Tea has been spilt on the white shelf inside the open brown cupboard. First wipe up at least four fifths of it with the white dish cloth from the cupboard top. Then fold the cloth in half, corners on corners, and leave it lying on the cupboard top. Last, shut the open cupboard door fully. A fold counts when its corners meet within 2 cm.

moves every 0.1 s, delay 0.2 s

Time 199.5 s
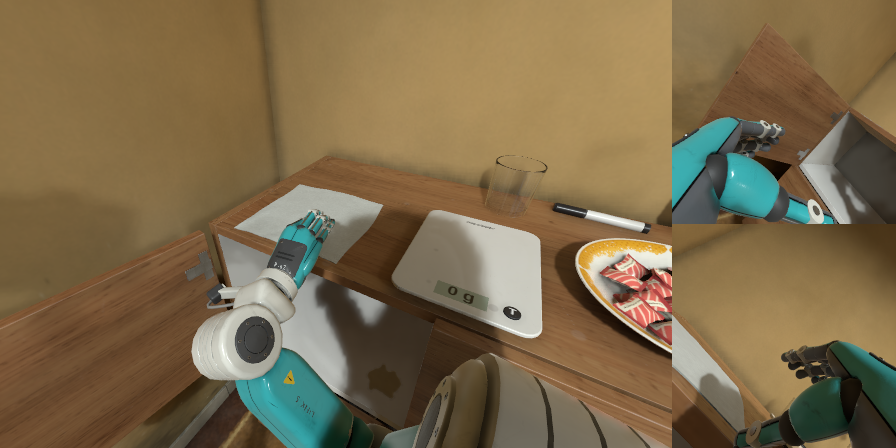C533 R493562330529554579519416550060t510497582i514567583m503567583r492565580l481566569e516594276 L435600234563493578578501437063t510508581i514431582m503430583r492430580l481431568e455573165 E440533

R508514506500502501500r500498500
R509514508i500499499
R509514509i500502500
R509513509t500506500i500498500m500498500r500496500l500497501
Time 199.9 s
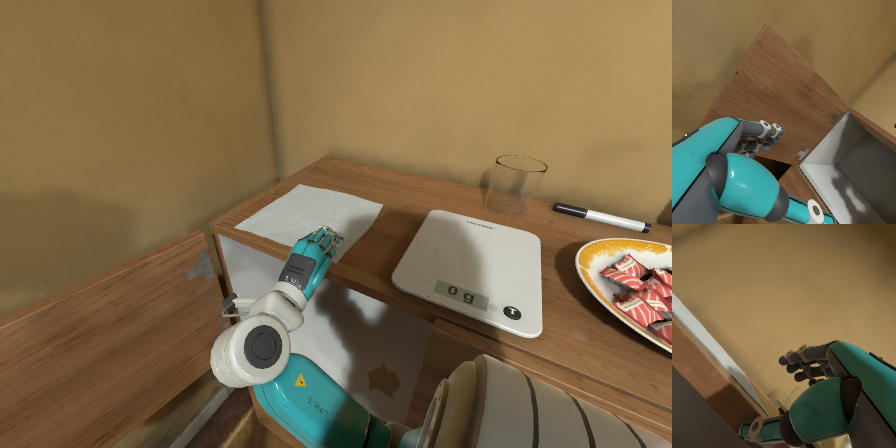C533 R496568332532554578522416550051t510502583i514562583m503562583r492562580l482562571e522594277 L435600234563493578578501437063t510508581i514431582m503430583r492430580l481431568e455573165 E440533

R507512507t500511500i500495501m500496500r499500500l501500500
R504510505t500511500i500494500r500501500l500501500
R503509503t500495499i500500499m500501500
R502508501i500502499
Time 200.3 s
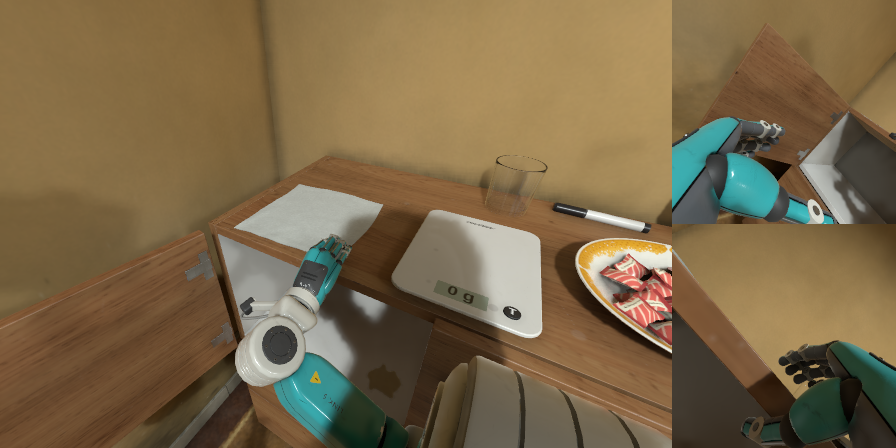C533 R499574335532554578522416550045t510506583i514561583m503560583r492559580l482560571e526594276 L435600234563493578578501437063t510508581i514431582m503430583r492430580l481431568e455573165 E440533

R501505500
R501503501
Rt500499500
Rm500496500r500499500
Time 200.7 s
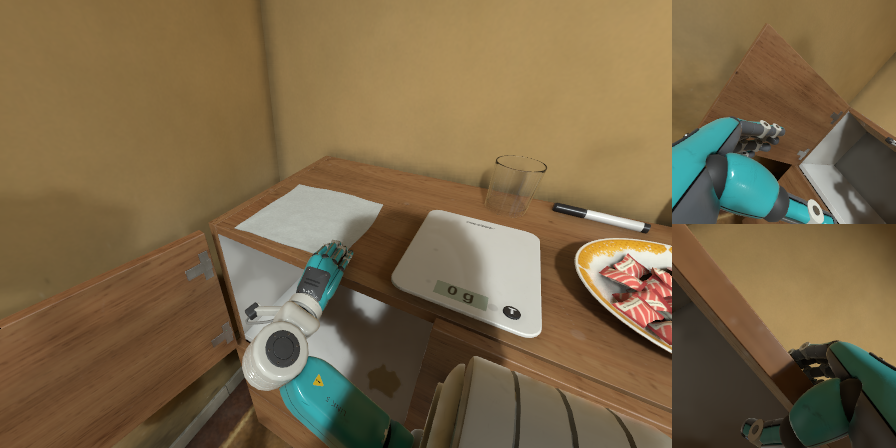C533 R499577336532554578522416549051t510502582i514563582m503563582r492562580l481562571e527595275 L435600234563493578578501437063t510508581i514431582m503430583r492430580l481431568e455573165 E440533

Ri500497501
Ri500496501m500495501
R501501500499500500500t500502501i500497501m500497501r500496500l500497501 L501498503500500501500t500498500i500501500m500501500r500501500
R499500497t500508501i500495501r500495500l500496501 L503494512501498504500t500499500
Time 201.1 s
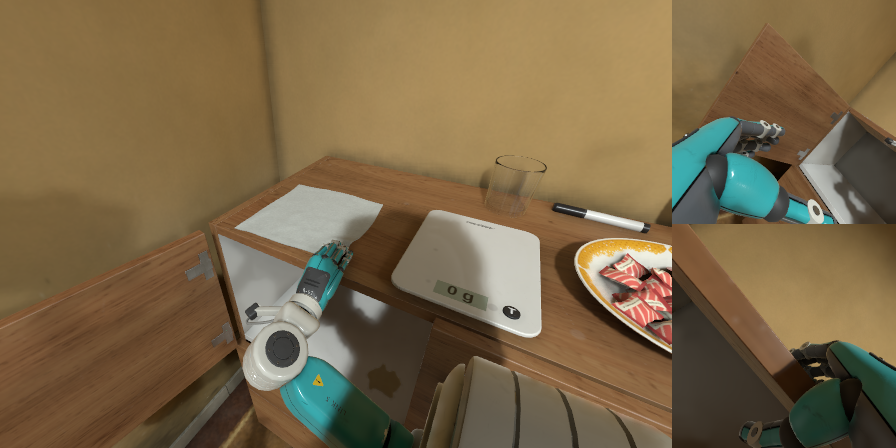C533 R499577336532554578521416549053t510501582i514564582m503564582r492562580l481562571e528595276 L435600235563493578578501437063t510508581i514431582m503430583r492430580l481431568e455573165 E440533

R497498494t500503500i500494500m500495500r500496500l500498501 L505490522501496508500t500497501i500502501m500502500r500502500l500501501
R497497492i500495500m500495500r500499500 L505488526501496510500t500500501i500500501m500501500r500501500
R497497493t500501500i500495500m500495500r500501500l500498500 L505488527501496510500i500501500m500501500r500501500
R498497495t500501500i500494500m500495500 L505488527501496509500m500501500r500501500
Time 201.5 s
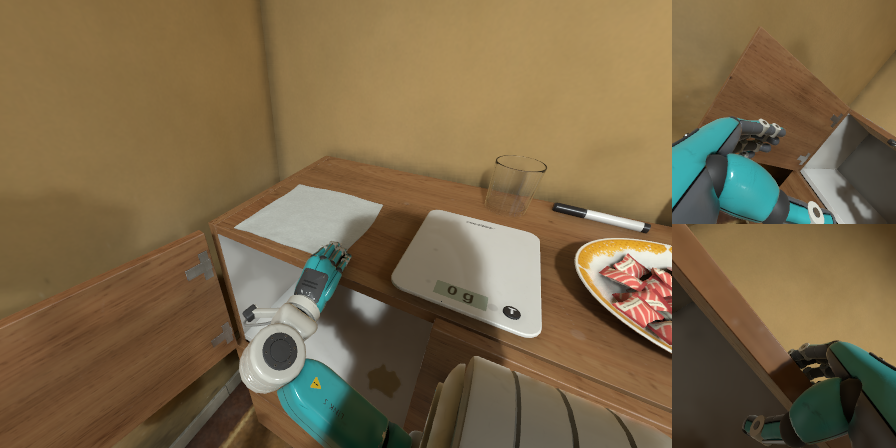C533 R499577335533554577521416550047t510506583i514562583m503563583r492559580l481559572e527595275 L435598240561496579580506440063t510506582i514432582m503431583r492431580l481431568e455574166 E440533

R499497496t500504500m500495500l500496500 L506488526501496509500t500499500r500502500l500501501
R499497497i500495500m500495500l500497500 L506488526501495510500t500492501i500499500m500502500
R500497498t500504500i500495500m500495500l500495500 L505488526501495510500t500498500m500501500r500502500l500502501
R500497499t500504500i500495500m500495500e499499505 L505489527501496509500t500493501i500501500m500502500r500501500
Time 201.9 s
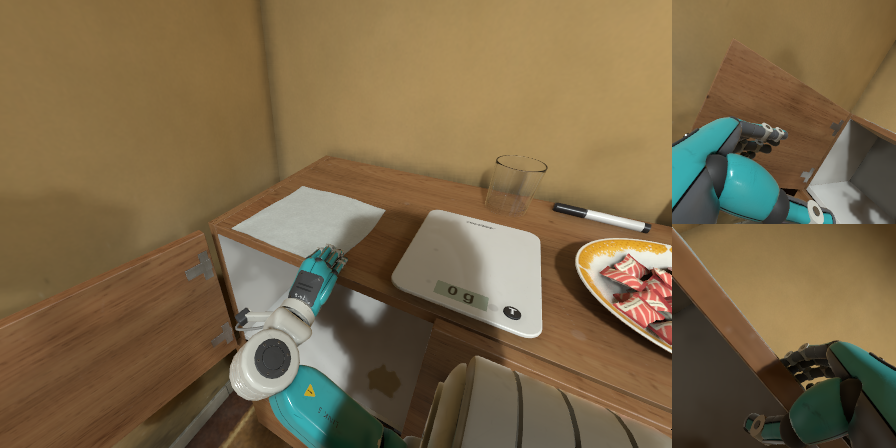C533 R497576333533554577521416550041t510507582i514557583m503558583r492560580l482556572e526595274 L437593251556504583581518444062t510505582i514435583m503433583r492433580l481433568e455577170 E440533

R500498499t500504500i500495500m500495500l500495500e501498507 L505488527502496509500t500501500i500500499m500501500r500502500
R500497498t500504500i500495500m500495500e499498505 L506488526502496510500t500494501i500502500m500502500r500501500
R500497498t500504500i500495500m500495500l500496500 L506489526501496510500t500501500i500499500m500501500r500502500l500501501
R500497498t500504500i500495500m500495500 L505489526501495510500t500495500i500502501m500502500r500501500
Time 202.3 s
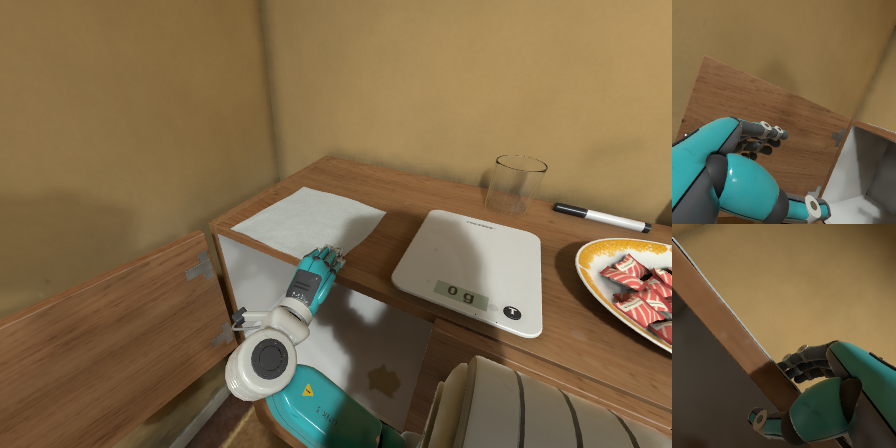C533 R497575332533554577521416550032t510511582i514552583m503553583r492560580l482551572e526595275 L438589263549510586581530450054t510500583i514436583m503434583r492434580l481435569e455581176 E440533

R500497498t500504500i500495500m500494500l500495500 L505488526501495509500t500503499i500502499m500502500r500502500l500502501
R500497498t500505500i500495500m500494500 L505488526501496509500t500498500i500502500r500501500
R500497498t500500499i500494500m500494500l500495500 L505488526501496510500t500503499i500501499m500502500r500502500
R500497498t500500499i500494499m500493499 L505489526501496510500t500496500i500499500m500502500r500501500
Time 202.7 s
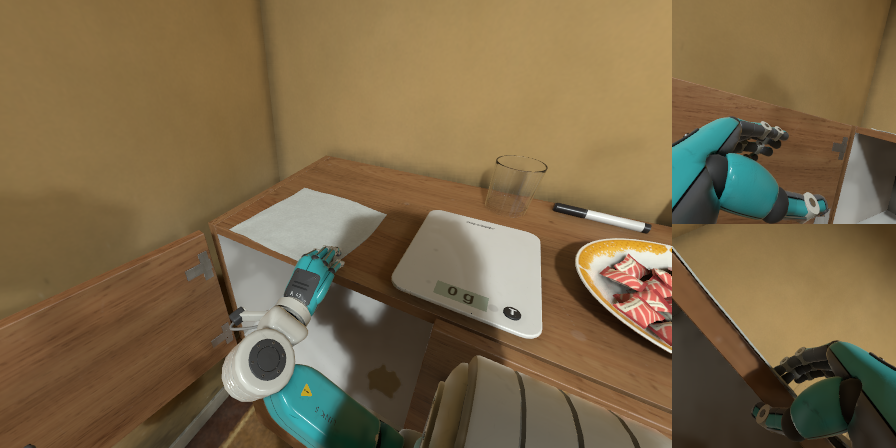C533 R496574331533555577521416550023t510515582i514547583m503548583r492560580l481547572e525595275 L439584274542515590579543456050t510497583i514437584m503436583r492436580l481436570e456585185 E440533

R500497498t500508498i500497499m500497499r500499500l500496500 L505489526501496509500t500490500i500503501m500503500r500502500l500501501
R500497498t501513497i500496498m500498498r500498500 L506488526501496509500t500497500i500501500m500501500r500501500
R500497498t501512498i500497499 L505489523501496509500t500504499
R500496499r500498500 L503493513501497505500t500507500
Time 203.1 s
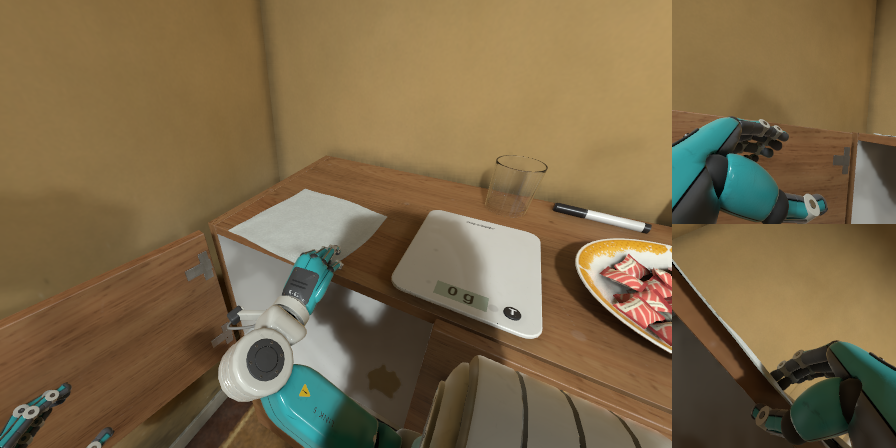C533 R496573331533555577521416550017t510515582i514542583m503543583r492560580l481541572e524595275 L441580286534519592575554461047t510495582i514438583m503439583r492438580l481437571e457587196 E440533

R500495498t501512497i500498500m500499500r500498500 Lt500505500
Rt501514496i500497499r500498500
R500497499t501508498i500499500
R501498500t500505499r500498500
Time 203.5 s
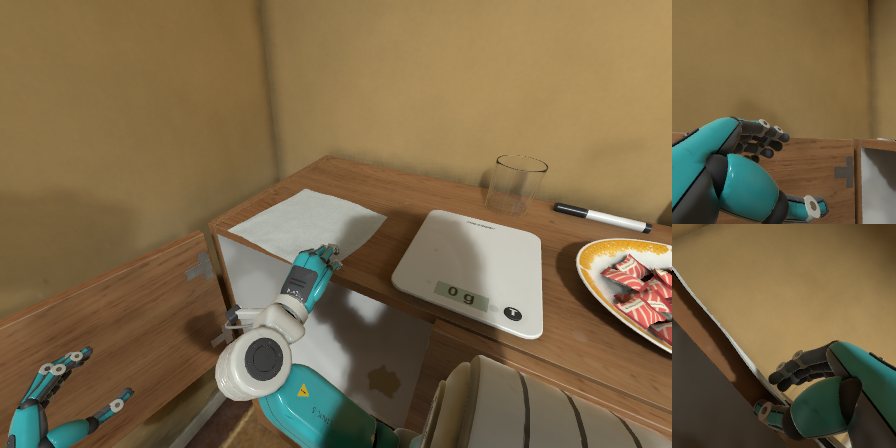C533 R496572330532555577521416550012t510519582i514539582m503542582r492558580l481540572e524595275 L442577292528521594572560465050t510499582i514439583m503439583r492439580l481438571e458587203 E440533

Rt500505499m500499500l500499500
hold
Ri500499500m500499500r500499500l501498500
Rt500506498m500499500r500499500
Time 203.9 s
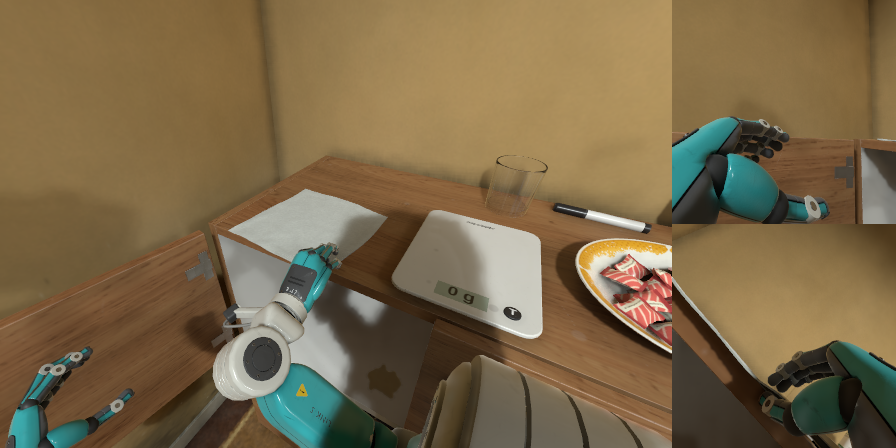C533 R496571330532555577521416550007t511523581i514538582m503541582r492556580l481540572e523595275 L442577292528521594572560465050t510499582i514439583m503439583r492439580l481438571e459587203 E440533

R501499501m500499500r500499500
Ri500499500r500499500l500499500
Rm500499500r500499500
Rr500499500
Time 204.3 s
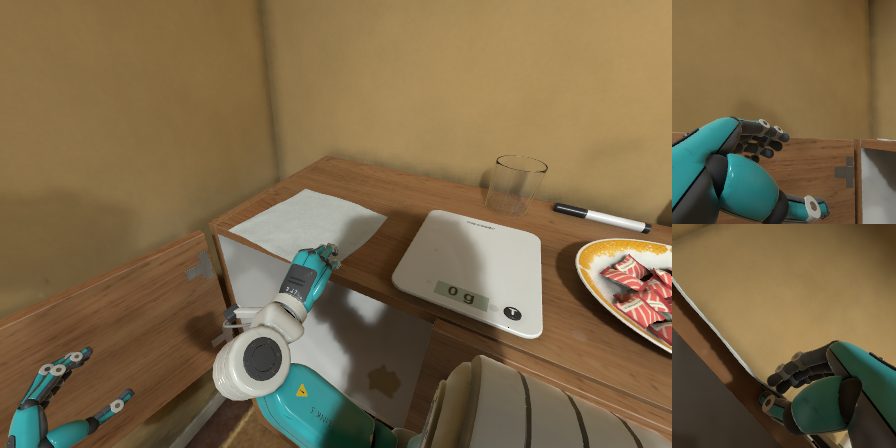C533 R496571330532555577521416550006t510523581i514537582m503540582r492555580l482538572e523595275 L442577292528521594572560465050t510499582i514439583m503439583r492439580l481438571e459587203 E440533

Rt501507498r500499500
Ri500499500r500499500 L502499500
Rr500499500
Rr500499500l500499500
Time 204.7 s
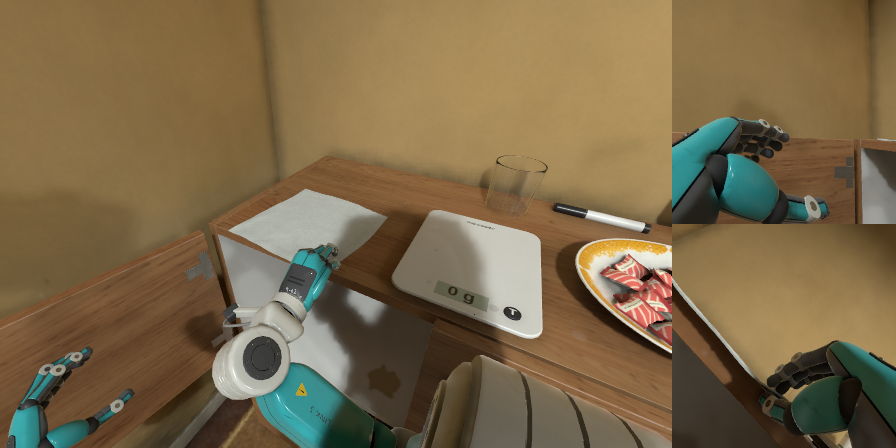C533 R496571330532555577521416550005t510523581i514537582m503539582r492553580l482537572e523595276 L442577292528521594572560465050t510499582i514439583m503439583r492439580l481438571e459587203 E440533

Rm500499500r500499500 L501499499
Rr500499500
Rr500499500
Rt501508498r500499500
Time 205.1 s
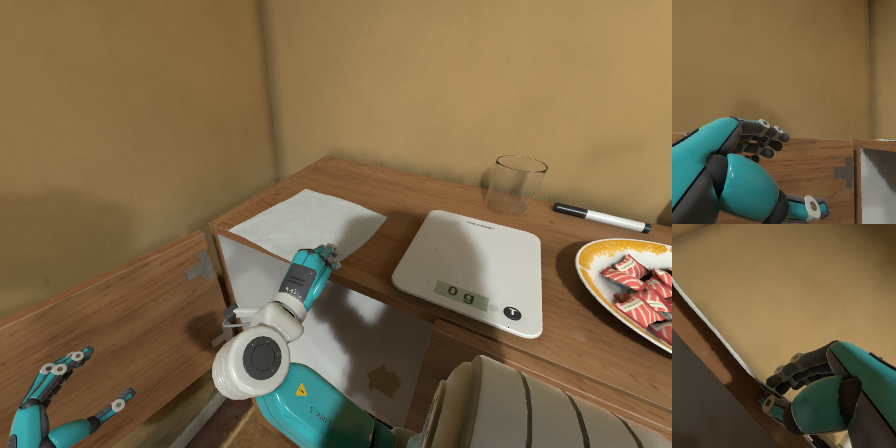C533 R496571330532555577521416550004t510523581i514536582m503539582r492552580l482536572e523595276 L442577292528521594572560465050t510499582i514439583m503439583r492439580l481438571e459588203 E440533

hold
Rr500499500
Ri500499500m500499500l500499500
Rr500499500
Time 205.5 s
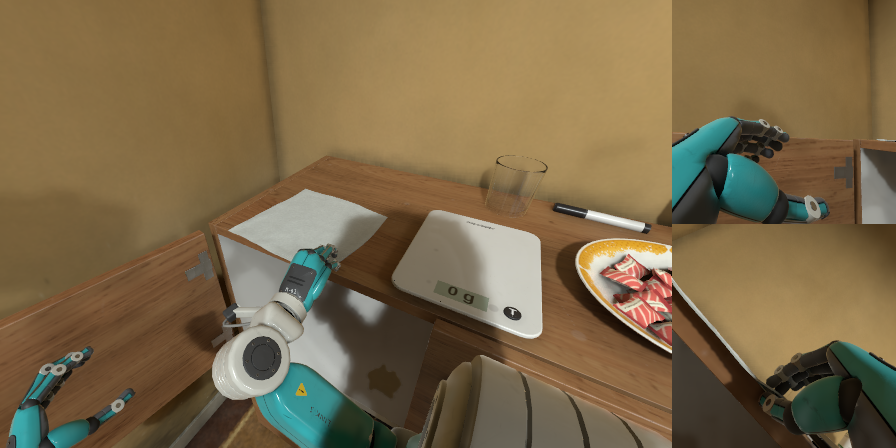C533 R496571330532555577521416550004t510523582i514536582m503538582r492551580l482536572e523595276 L442577292528521594572560465050t510499582i514439583m503439583r492439580l481438571e459588203 E440533

hold
R500500498t501509497r500499500
R498500494
R497500491i500499499r500499500l500499500
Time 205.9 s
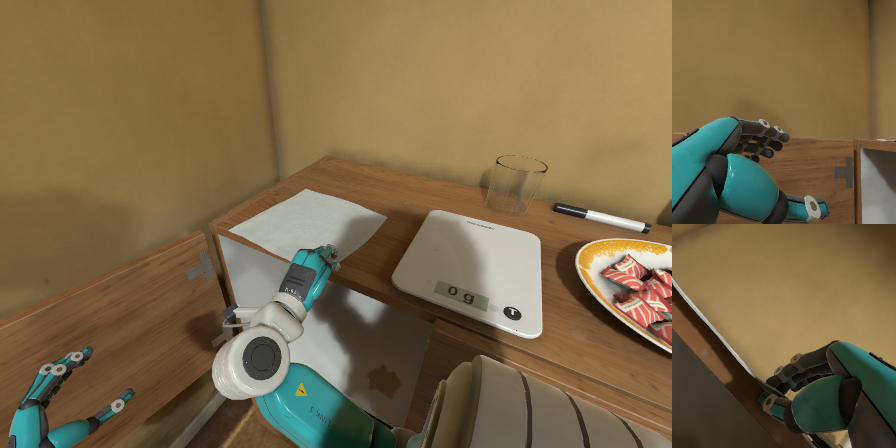C533 R496571330532555577521416550003t510523582i514535582m503537582r492550580l482535572e523595276 L442577292528521594572560465050t510499582i514439583m503439583r492439580l481438571e459588203 E440533

R496499491t500506498i500497499m500499500r500499500e497500502
R497499493t501507497i500495498e498499505
Rt501508497m500498499r500499500
Rt500505498i499496499m500499500r500498500l500502500
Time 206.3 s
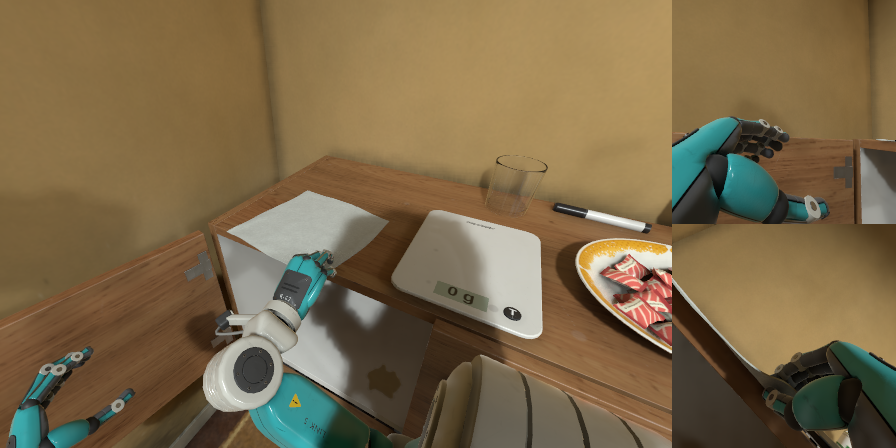C533 R494571327532555577521416550000t510528580i514537582m503537582r492549580l482534572e522595275 L442577292528521594572560465050t510499582i514439583m503439583r492439580l481438571e459588203 E440533

R501498500t500498500i499501500m500503500r500496500l500505500
R501498501t499492502i500505501m500506501r500495500l500507500
R502499502t500491502i500506501r500496500l500508500
R503499503i500505500
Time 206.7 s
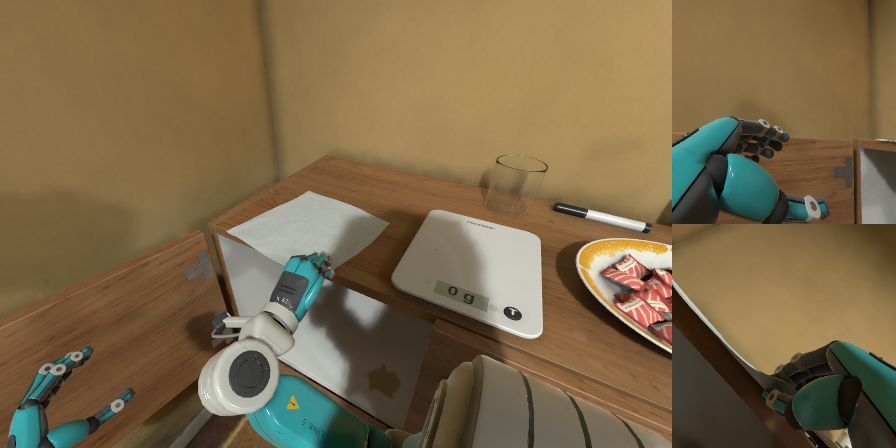C533 R494571326532555577521416550000t510527581i514537582m503537582r492547580l482536572e522594275 L442577292528521594572560465050t510499582i514439583m503439583r492439580l481438571e459587203 E440533

R504499505t500497500i500501500m500501500r500498500
R504500505r500499500
R504500504t500503500i500497500m500497500r500497500l500498500
R503500502t500506498i500498499m500499499r500494500l500494500
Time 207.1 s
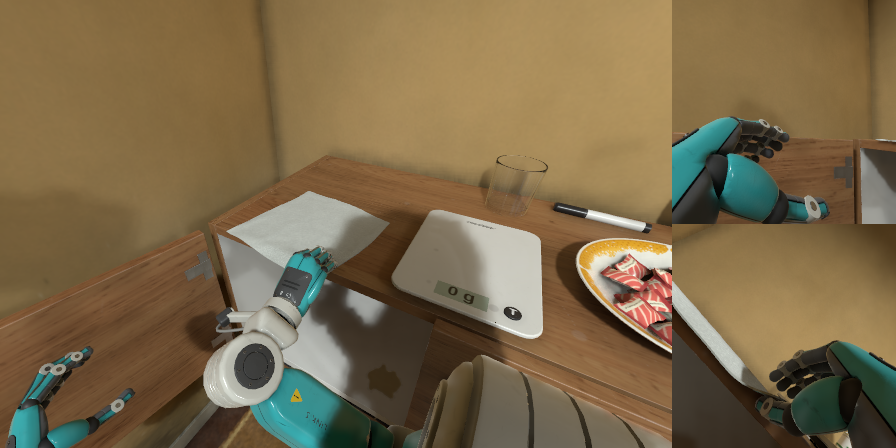C533 R495570328532555577521416550014t510519582i514543583m503542583r492543580l482544572e523594276 L442577292528521594572560465050t510499582i514439583m503439583r492439580l481438571e459587203 E440533

R501500500t500502500i500498500m500498500r500498500l500497500
Rt500503500i500498500r500495500l500495500
R500500498t501508498i500495499m500498500
Rm500498499r500496500l500496500
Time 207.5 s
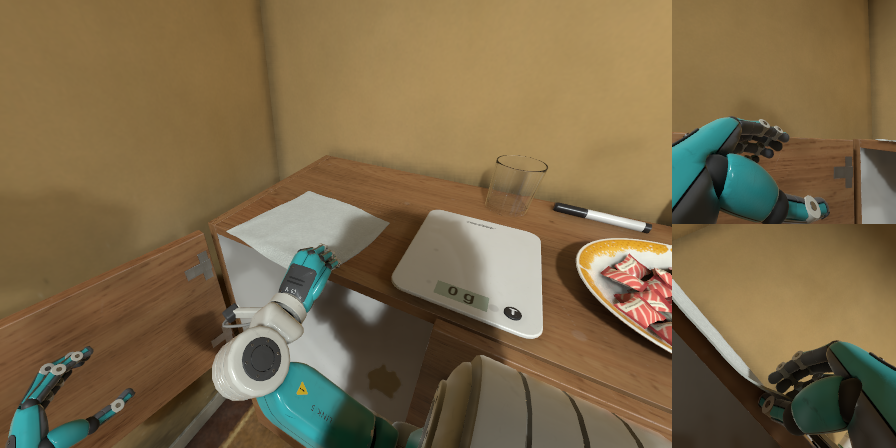C533 R495571330533555577521416550008t510522581i514540582m503541582r492539580l482540572e524594277 L442577292528521594572560465050t510499582i514439583m503439583r492439580l481438571e458587203 E440533

Rt501508497i500496498m500497499r500497500
Ri500498499l500498500
hold
R501499499
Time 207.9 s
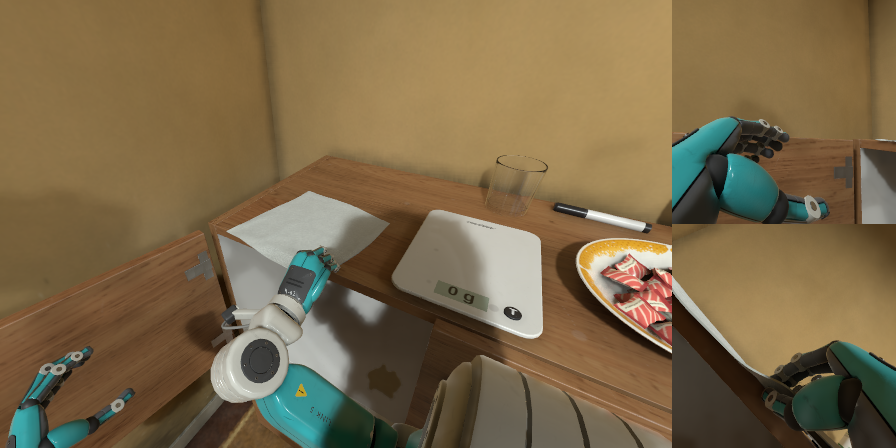C533 R495571329533555577521416550000t511527581i514536582m503538582r492535580l481536572e524594276 L442577292528521594572560465050t510499582i514439583m503439583r492439580l481438571e459587203 E440533

Rt500503499i500498500
hold
hold
Rr500499500
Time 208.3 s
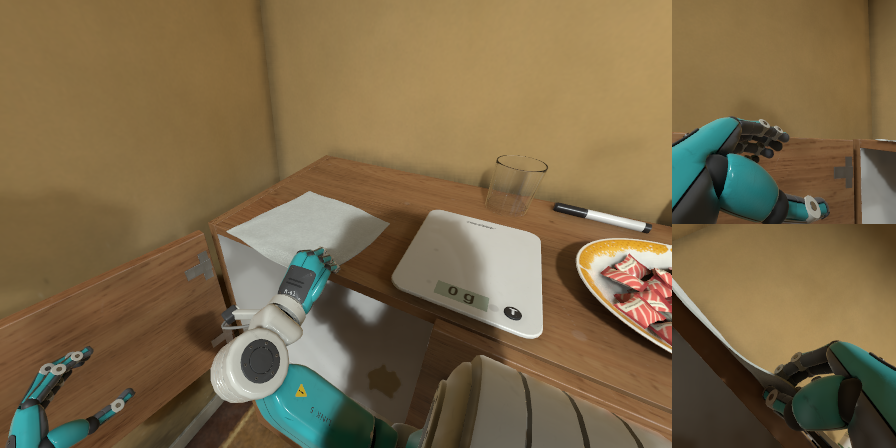C533 R495571329533555577521416550000t511528580i514536582m503537582r492534580l481535572e524594276 L442577292528521594572560465050t510499582i514439583m503439583r492439580l481438571e459587203 E440533

hold
hold
hold
Rt500503499
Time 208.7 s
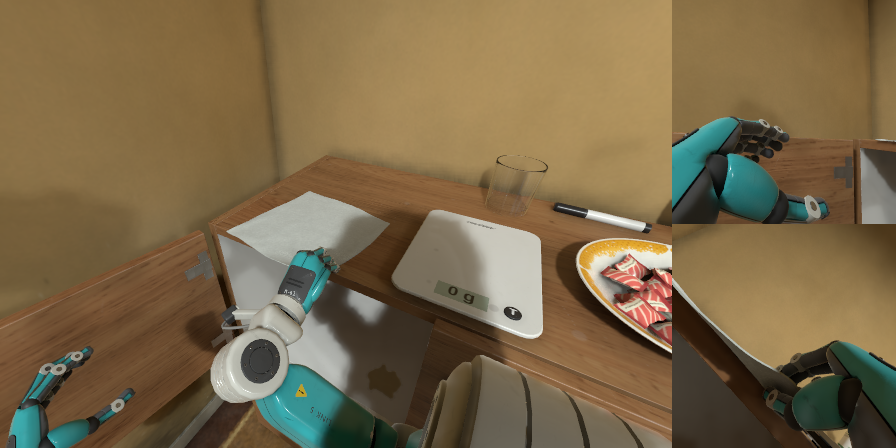C533 R495571329533555577521416550000t510528580i514536582m503537582r492533581l481535572e524594276 L442577292528521594572560465050t510499582i514439583m503439583r492439580l481438571e459587203 E440533

R499494497
R495487493501499500500
R492482489502499499500t501503499
R492480488502499499500t501504499i499497499l500499500
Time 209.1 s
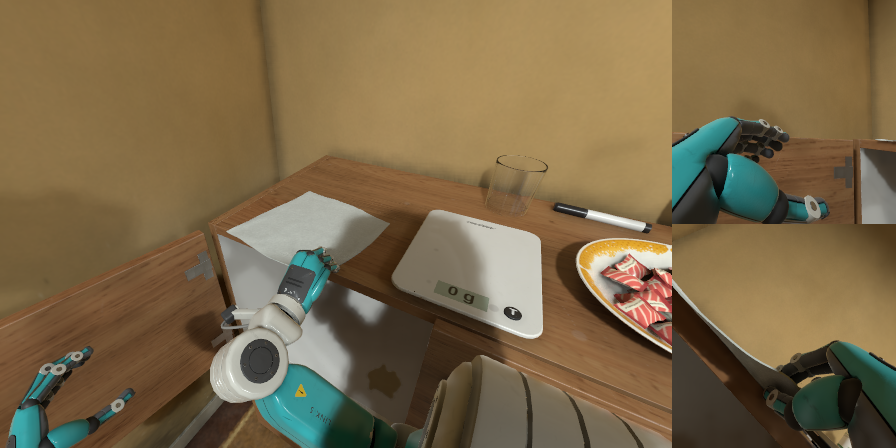C533 R495570329532555577521416550000t510528580i514536582m503537582r492533581l481535572e523594277 L442577292528521594572560465050t510499582i514439583m503439583r492439580l481438571e459587203 E440533

R492480488502499500500
R491480488502499500500m500499500
R491480488502498499500t501505498
R492480488i500496498r500499500
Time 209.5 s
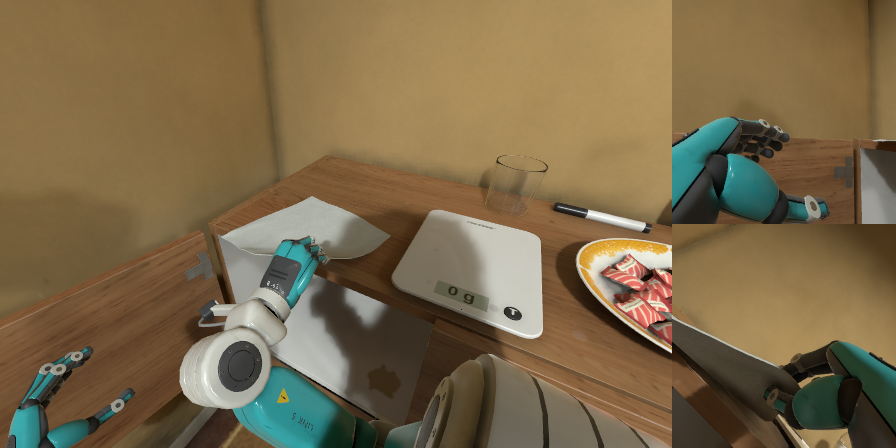C533 R492562325532552579520415548000t510529580i513536582m503537582r492533580l481534572e517594277 L442577292528521594572560465050t510499582i514439583m503439583r492439580l481438571e459587203 E440533

R492480488502499499500i500495498m500499500
R492481488502499499500t501506498
R492481489502499500500e481492504
R492480489501498500500m500498499e481491504
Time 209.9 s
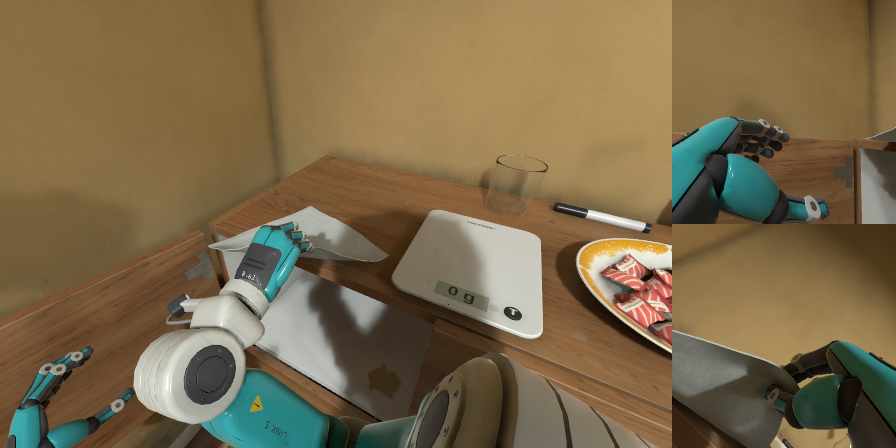C533 R488554320531550581518413547000t510529580i513536582m503537582r492532581l481534572e509592277 L442577292528521594572560465050t510499582i514439583m503439583r492439580l481438571e459588203 E440533

R491480488501498499500t501507497i500494498
R491480488502499499500
R494485491502499500500l500499500
R498492495t501508497
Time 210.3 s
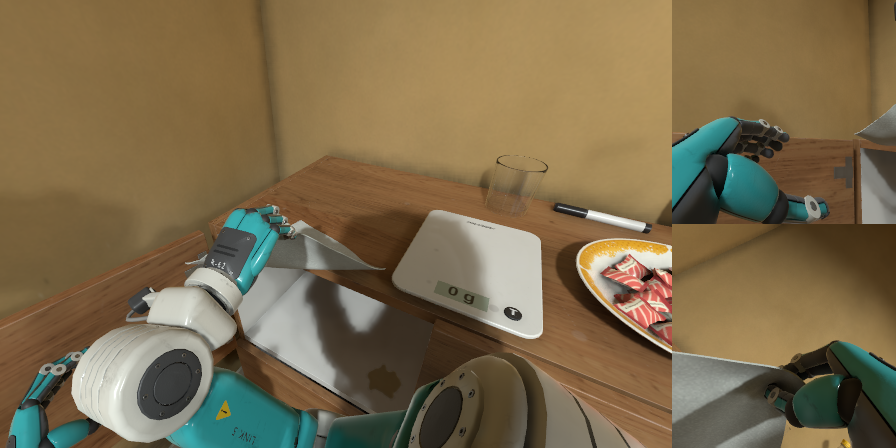C533 R484546315529548582516413546000t510529580i514537582m503536582r492532580l481534572e501588278 L442577292528521594572560465050t510499582i514439583m503439583r492439580l481438571e459587203 E440533

Ri499494498
Rt501508496m500497499
Rt502509496i499493497r500499500
hold
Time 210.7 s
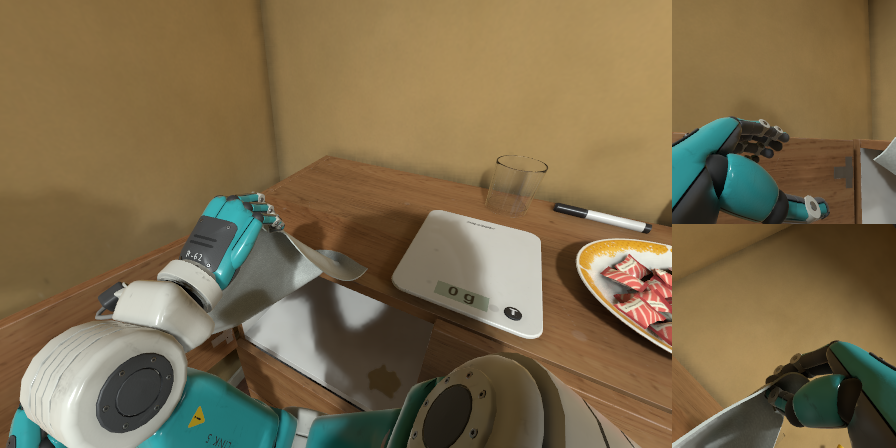C533 R482542313528547584516412544000t510530581i514536582m503536582r492532580l481533572e497586277 L442577292528521594572560465050t510499582i514439583m503439583r492439580l481438571e459588203 E440533

Rt502510496i500493497
hold
Rt502510495
Rt502510495i500492497m500497499
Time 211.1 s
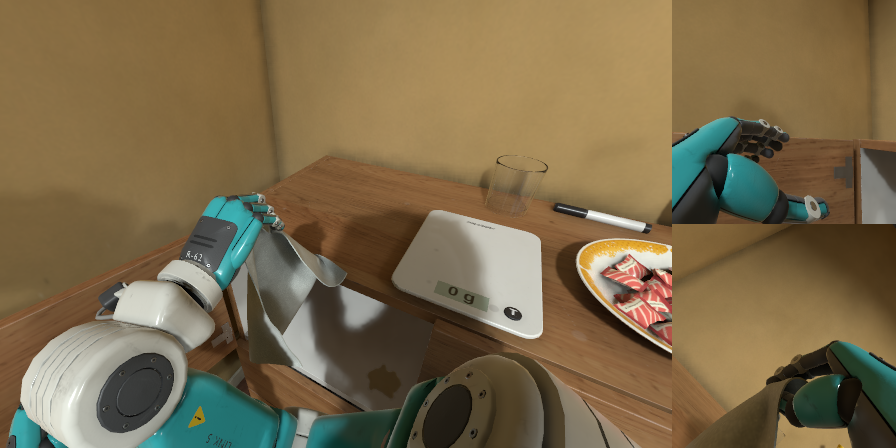C533 R482542313528547584516412544000t510530580i513536582m502536582r492531580l481533572e497586277 L442577292528521594572560465050t510499582i514439583m503439583r492439580l481438571e459588203 E440533

Rt502511495
Ri499492497
Rt502511495l501499500
Rm501496499
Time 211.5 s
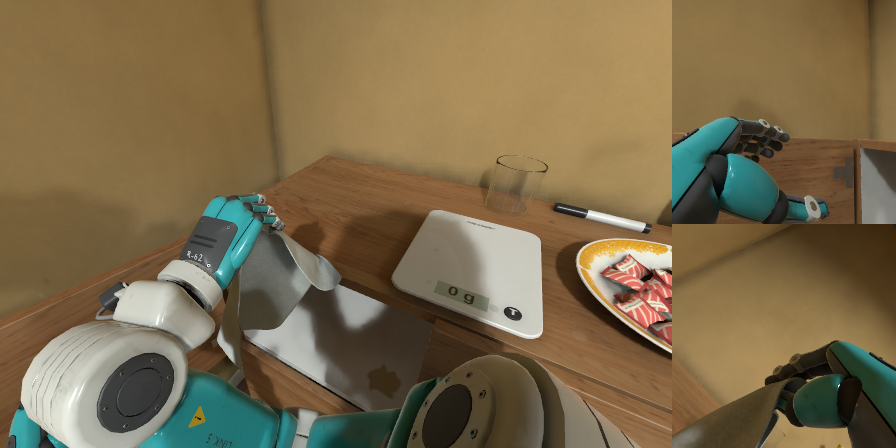C533 R482542313528547584516412544000t510530580i515535582m502536582r492531580l481533572e497586277 L442577292528521594572560465050t510499582i514439583m503439583r492439580l481438571e459588203 E440533

Rt502512494i499492496m501496498r500499500
Ri499491496
Rm500496498
hold
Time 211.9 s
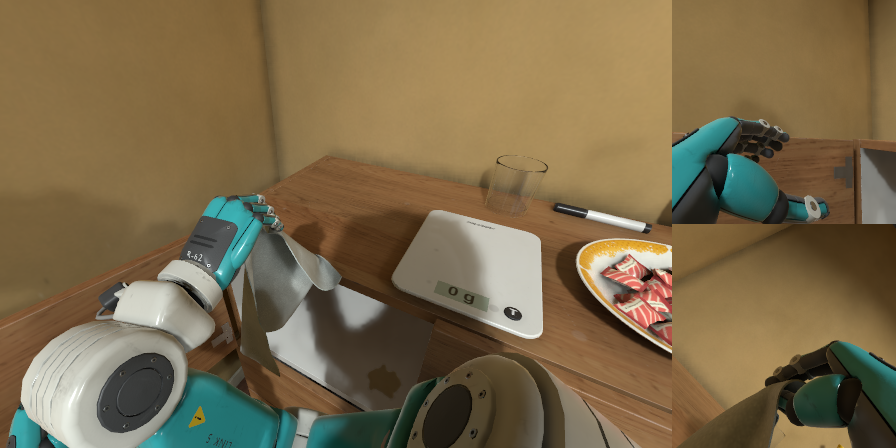C533 R482542313528547584516412544000t509531580i514535582m503535582r492531580l482532572e497586277 L442577292528521594572560465050t510499582i514439583m503439583r492439580l481438571e459588203 E440533

hold
hold
hold
hold
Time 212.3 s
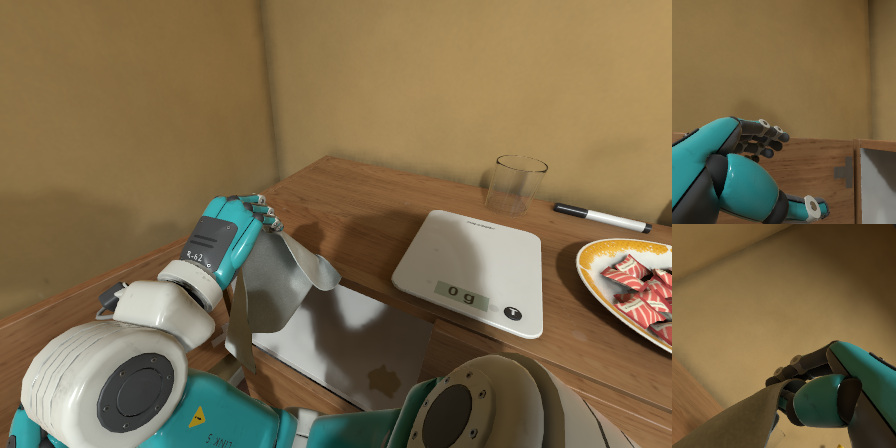C533 R482542313528547584516412544000t509531580i513535582m502535582r492530580l482532572e497586277 L442577292528521594572560465050t510499582i514439583m503439583r492439580l481438571e459588203 E440533

hold
hold
hold
hold
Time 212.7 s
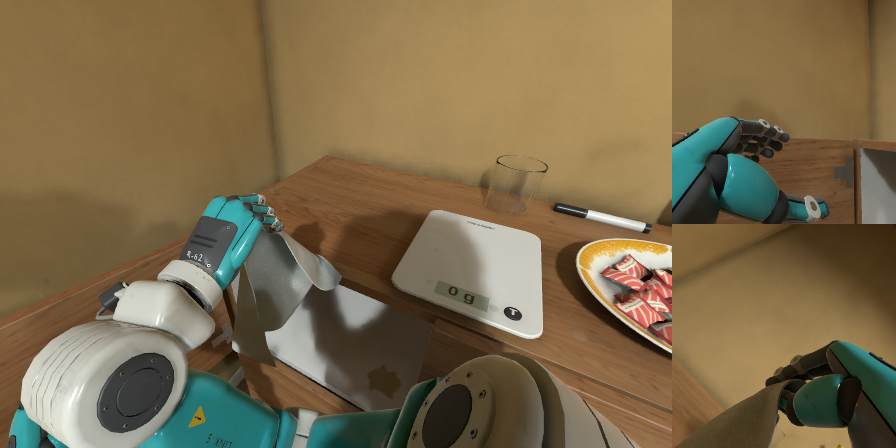C533 R482542313528547584516412544000t509531580i513535582m502535582r492530580l482532572e497586277 L442577292528521594572560465050t510499582i514439583m503439583r492439580l481438571e459588203 E440533

hold
hold
hold
hold
